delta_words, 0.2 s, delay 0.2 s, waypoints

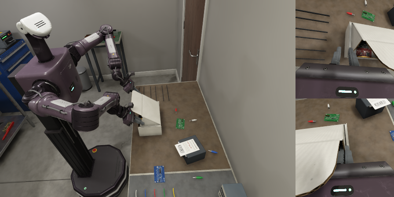R -110 808 701, 71 70 1, -1 2 -100, 2. L -134 783 942, 62 77 -11, -1 -14 -99, 20. Base. Camera 929, -6 66 75, 100 9 0

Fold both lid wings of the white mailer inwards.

R down 1 away 1 tipleft 1 open 2 L right 14 up 7 away 4 tipnear 6 cw 3 tipleft 5 open 4 B501499500
